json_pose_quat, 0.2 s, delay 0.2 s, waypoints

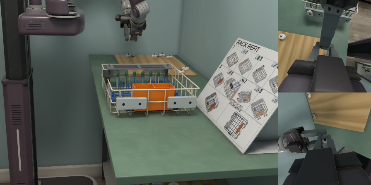R 388 71 195, 1 77 -63, 1 -63 -77, 20. L 385 95 178, 0 -64 -77, -100 0 0, 34. Base. Camera 93 -1619 459, 19 93 -31, 98 -18 4
{"right": {"position": [0.388, 0.071, 0.195], "rotation": [0.427, -0.904, -0.003, -0.006], "gripper": 0.020}, "left": {"position": [0.385, 0.095, 0.178], "rotation": [0.240, 0.667, -0.664, 0.239], "gripper": 0.034}, "base": [0.000, 0.000, 0.000]}

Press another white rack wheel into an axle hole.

{"right": {"position": [0.388, 0.052, 0.206], "rotation": [0.427, -0.904, -0.002, -0.008]}, "left": {"position": [0.387, 0.088, 0.178], "rotation": [0.241, 0.666, -0.663, 0.243], "gripper": 0.001}, "base": [0.001, 0.001, 0.000]}
